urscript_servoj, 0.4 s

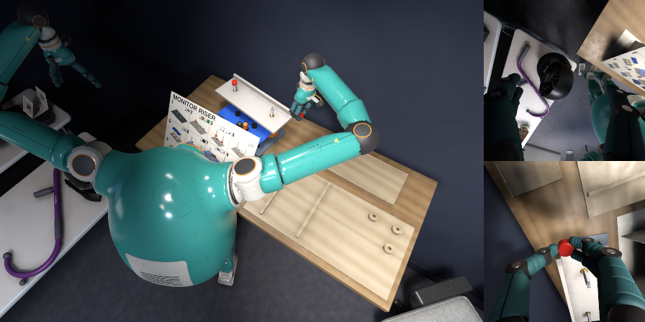R joints 91 95 -70 104 -75 92 75, 428 -394 1045, 0 1 -100, -72 69 0, 15, tips 0 -17 145, 12 15 146, -12 16 146. L joints 148 104 -103 104 -61 114 -58, 332 410 1217, -1 -1 -100, 0 -100 1, 126, tips 0 75 145, 12 -74 147, -12 -74 147. Torso joints 468. Base. Camera -338 -286 1876, 53 10 -84, 13 -99 -3
servoj([1.5970, 1.6504, -1.2163, 1.8190, -1.3028, 1.6001, 1.3160]) # right
rq_move(224) # right
set_thumb([0.000, -0.017, 0.145]) # right
set_index([0.012, 0.015, 0.146]) # right
set_middle([-0.012, 0.016, 0.146]) # right
servoj([2.5783, 1.8154, -1.7921, 1.8092, -1.0654, 1.9939, -1.0209]) # left
rq_move(0) # left
set_thumb([0.000, 0.075, 0.145]) # left
set_index([0.012, -0.074, 0.147]) # left
set_middle([-0.012, -0.074, 0.147]) # left
set_torso([0.468])
set_base([0.000, 0.000, 0.0000])

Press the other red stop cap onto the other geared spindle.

servoj([1.7210, 1.4093, -1.2233, 1.7549, -1.3074, 1.6643, 1.5171]) # right
rq_move(255) # right
set_thumb([0.000, -0.008, 0.142]) # right
set_index([0.012, 0.008, 0.144]) # right
set_middle([-0.012, 0.008, 0.143]) # right
set_base([0.000, 0.000, -0.0001])
